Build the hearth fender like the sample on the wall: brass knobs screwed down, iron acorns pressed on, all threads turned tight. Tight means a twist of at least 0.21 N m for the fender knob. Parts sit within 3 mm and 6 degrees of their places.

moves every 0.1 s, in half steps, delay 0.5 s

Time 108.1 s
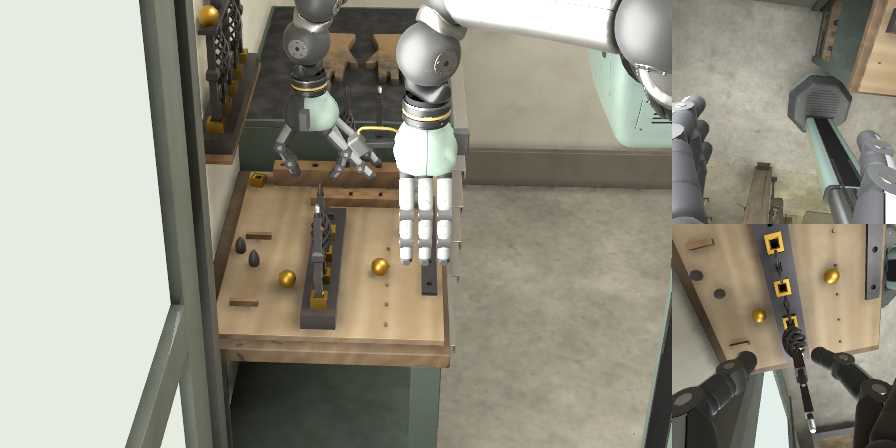C532 R488739665503600499597497477047t500467645i523602629m500532647r477601631e533635716 L527696552500600500503500600126t500576645i523426647m500426647r477426647e583610506

R473542588499544512500
R472542591499546513500
R471542589497546514500
R473544588497546514500
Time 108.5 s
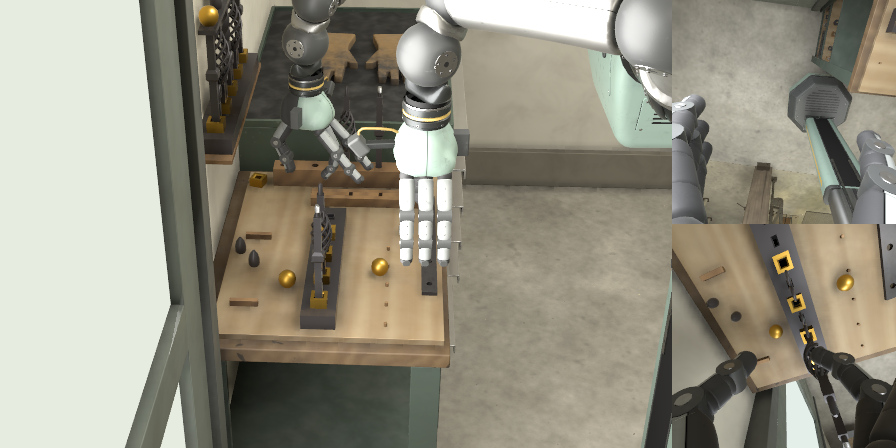C532 R485743674499600500592501461047t500467645i523602629m500532647r477601631e534638721 L527696552500600500503500600126t500576645i523426647m500426647r477426647e583610506

R472542586495546513500
R471544589495546513500
R469544590493546514500e512536523
R470542587493544514500
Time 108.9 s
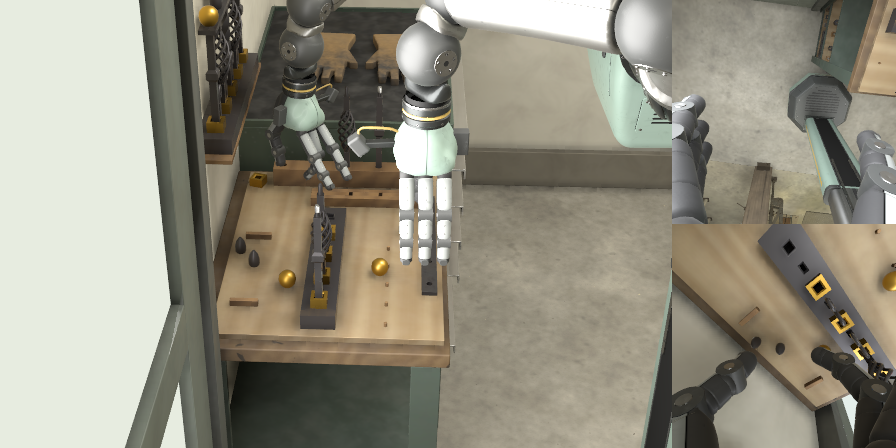C532 R478753697490599503570509429047t500467645i523602629m500532647r477601631e539647734 L527696552500600500503500600126t500576645i523426647m500426647r477426647e583610506

R470540585493544514500
R470542587491544515500
R470542585489544516500
R470544587489544516500
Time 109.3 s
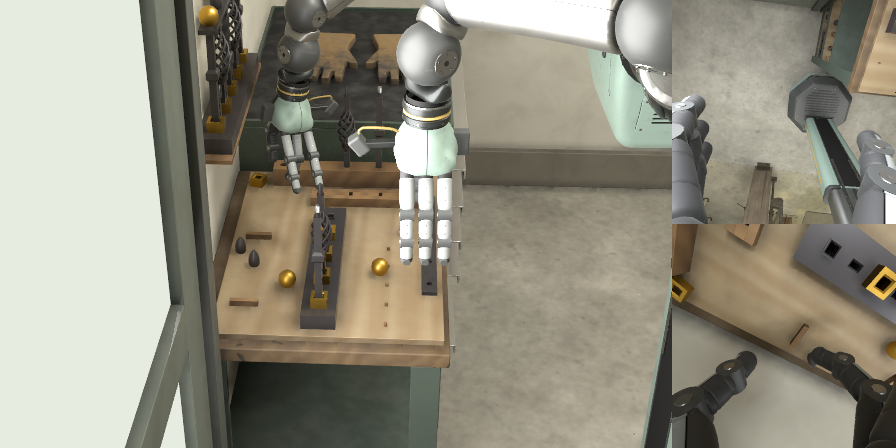C532 R472762713483598504545512411047t500467645i523602629m500532647r477601631e542653740 L527696552500600500503500600126t500576645i523426647m500426647r477426647e583610506

R472540580489542516500
R479532566490534513500
R486522548493524510500
R493510525
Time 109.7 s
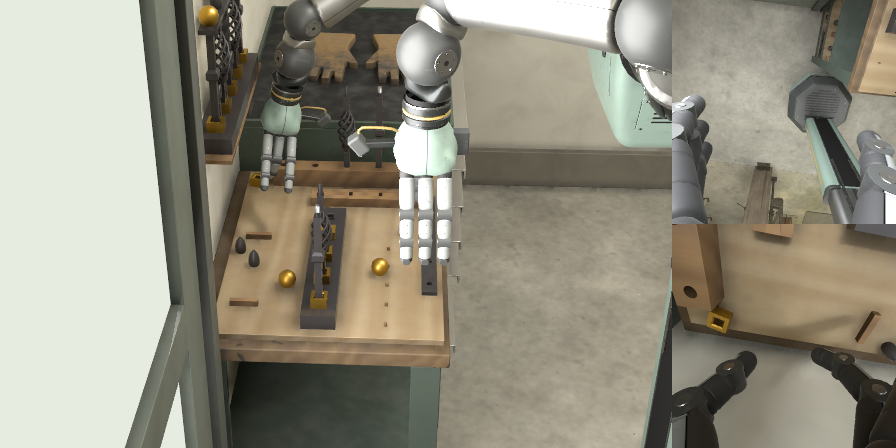C532 R465772733475597506511510401047t500467645i523602629m500532647r477601631e545661744 L527696552500600500503500600126t500576645i523426647m500426647r477426647e583610506

hold
R501496497501500502500
hold
hold
